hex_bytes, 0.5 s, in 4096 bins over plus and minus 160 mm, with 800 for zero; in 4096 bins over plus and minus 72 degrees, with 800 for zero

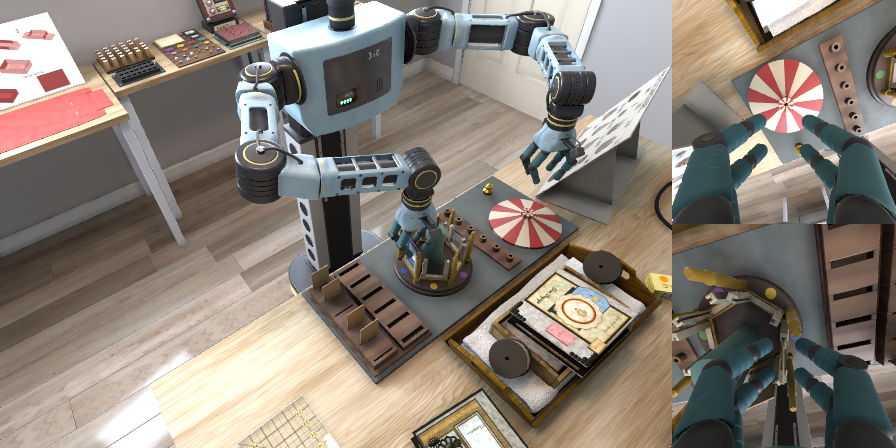R 126 751 665, 0 100 0, -92 0 -39, 23, tips 19 -19 131, 19 20 131, -19 19 131, -19 -19 131. L 454 682 816, 0 100 0, -99 0 -17, 36, tips 19 26 131, 19 -26 131, -19 -26 131, -19 26 131. Base. Camera 870, -5 71 70, 100 7 0

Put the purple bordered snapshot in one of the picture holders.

82E8645678007FE78ECAF800800800800800800800800800800800800800800800800800800AE1800800800800800800800800800800800800800800800
